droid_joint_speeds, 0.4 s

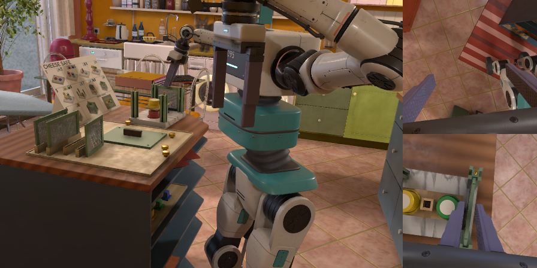R joints 94 139 -84 111 -94 80 13, 152 -672 1016, 26 -22 -94, -64 -76 0, 20. L joints 150 77 -114 116 -62 115 -137, 310 370 1171, 0 0 -100, 0 -100 0, 128. Torso joints 397. Base. Camera 618 1008 1356, -34 -88 -32, -94 34 5

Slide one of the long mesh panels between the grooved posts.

[-0.16, -0.29, 0.38, 0.01, 0.15, 0.33, 0.57, 0.84, 0.04, -0.02, -0.04, -0.02, 0.02, 0.00, -0.01, 0.00, -0.007, 0.000, 0.000, 0.000]
